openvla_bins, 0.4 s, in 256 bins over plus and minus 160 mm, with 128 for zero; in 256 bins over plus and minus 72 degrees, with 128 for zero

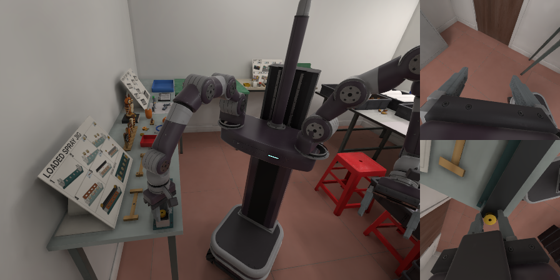R -168 256 698, -5 86 51, 65 -36 67, 35. L 493 234 568, -56 82 -13, -61 -30 73, 94. Base. Camera 650, 4 -86 -51

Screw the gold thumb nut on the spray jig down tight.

128 128 128 132 56 86 94 128 128 128 128 128 128 255 128 128 128
